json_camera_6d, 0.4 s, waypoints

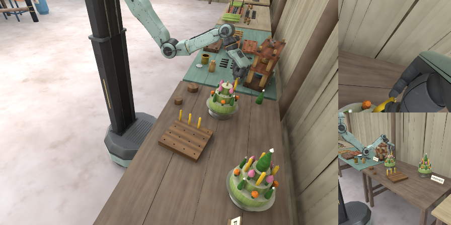R 386 -194 1097, -2 75 66, 63 52 -58, 0, tips 19 43 148, 22 69 150, 8 54 78, -13 51 69. Base. Camera 847, 2 -75 -66
{"arm": {"position": [0.386, -0.194, 1.097], "rotation": [0.777, -0.401, 0.485, 0.629, 0.523, -0.575], "gripper": 0.000, "thumb": [0.019, 0.043, 0.148], "index": [0.022, 0.069, 0.150], "middle": [0.008, 0.054, 0.078], "ring": [-0.013, 0.051, 0.069]}, "base": [0.000, 0.000, 0.000]}

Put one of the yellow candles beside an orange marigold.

{"arm": {"position": [0.384, -0.184, 1.107], "rotation": [0.777, -0.409, 0.478, 0.629, 0.518, -0.580], "gripper": 0.000, "thumb": [0.020, 0.047, 0.147], "index": [0.022, 0.064, 0.148], "middle": [0.008, 0.053, 0.078], "ring": [-0.013, 0.051, 0.069]}, "base": [0.000, 0.000, 0.000]}
